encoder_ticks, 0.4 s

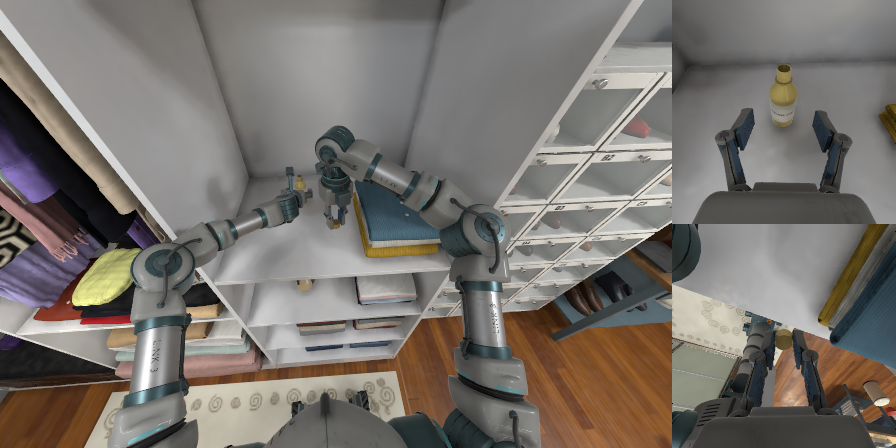R joints 119 18 -90 72 -67 106 -143, 511 -68 185, 1 0 -100, 35 -94 1, 22. L joints 111 13 -117 70 -130 39 -101, 776 40 95, 89 -13 -43, -15 -99 -1, 75. Torso joints 434. Base. Head -8 46. Camera 77 -12 624, 69 -9 -72, -13 -99 0
3402,2248,1026,2869,1285,3254,424,22,3305,2200,714,2839,574,2497,899,75,434,0,0,2048,1963,2566

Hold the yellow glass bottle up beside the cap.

3402,2247,1026,2868,1285,3253,424,0,3301,2194,713,2822,581,2490,889,75,434,0,0,2048,1963,2566
